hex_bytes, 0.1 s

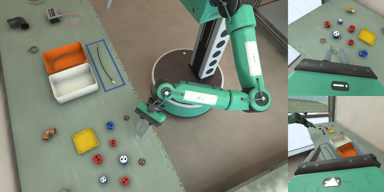R -226 670 893, -16 26 -95, -96 -26 9, 110. L -21 856 332, -46 65 -61, -79 0 61, 25. Camera 933, 0 86 51, 100 0 0

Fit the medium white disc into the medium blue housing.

80080080080080080000081C8DA8157507FF89CCC0
